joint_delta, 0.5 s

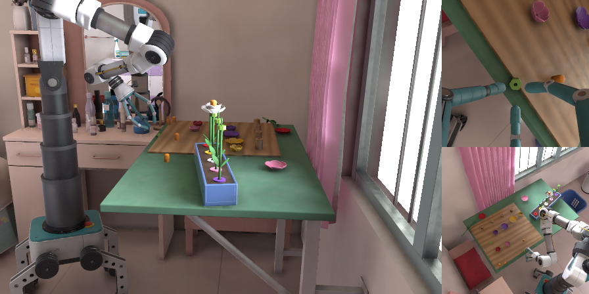R joints 68 21 -132 135 21 -108 -144, 368 -76 837, 56 -24 -79, -4 -96 27, 32, tips 0 -23 200, 19 11 200, -19 11 199. Torso joints 438. Base. Camera 22 -1792 1253, 35 89 -28, 93 -36 2

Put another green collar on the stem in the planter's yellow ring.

R509490476463498527462499i500500500m500500500 B500500500
